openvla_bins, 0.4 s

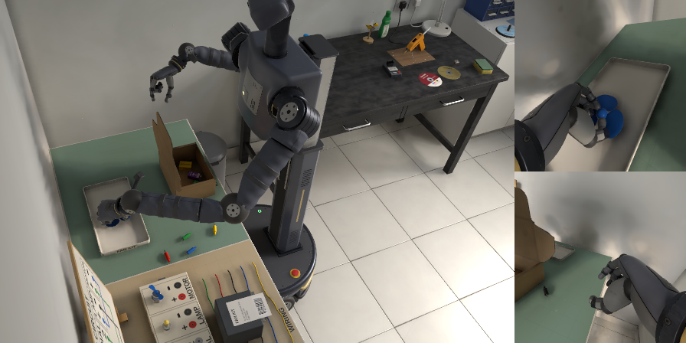R -383 -288 1954, -13 98 18, -83 0 -56, 24, tips 15 20 124, 15 74 125, 6 43 74, -10 40 66, -22 39 60. L -484 155 1694, -3 49 87, 98 19 -8, 9, tips 17 -29 107, 18 -62 108, 7 -43 74, -10 -40 65, -22 -39 59. Base. Camera 1366, 8 -70 -71

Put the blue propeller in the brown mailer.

128 128 128 128 128 128 63 128 128 128 128 128 128 128 128 128 128 128 128 128 128 128 133 118 116 128 128 128 12 128 128 128 128 128 128 128 128 125 128 128 126 129 128 126 128 128 128
